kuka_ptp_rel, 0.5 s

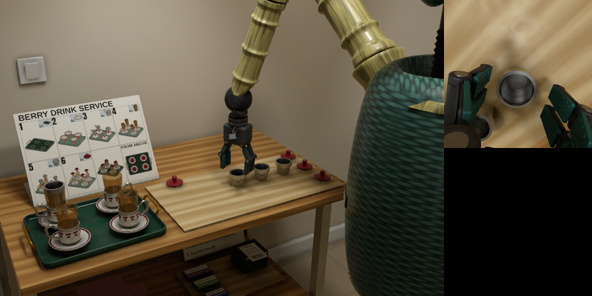R joints 146 28 -24 122 -24 -18 -82, 521 -531 83, 0 0 -100, 94 -35 0, 77. Torso joints 635. Base. Camera 269 997 809, 18 -90 -39, -98 -19 0

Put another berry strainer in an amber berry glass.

PTP_REL {A1 -2.00, A2 0.59, A3 0.30, A4 -0.34, A5 -0.35, A6 1.67, A7 0.17}
